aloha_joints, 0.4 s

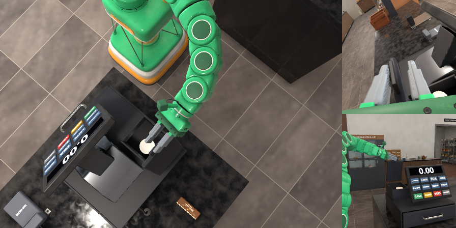R joints -54 9 -14 16 -44 22 -76, 517 590 433, 93 0 -37, -13 -94 -31, 31. Camera 512 654 1346, -11 -9 -99, -65 76 0
[-0.945, 0.161, -0.238, 0.278, -0.770, 0.387, -1.325, 0.33]

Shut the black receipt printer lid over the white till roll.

[-1.043, 0.163, -0.171, 0.288, -0.888, 0.394, -1.274, 0.33]
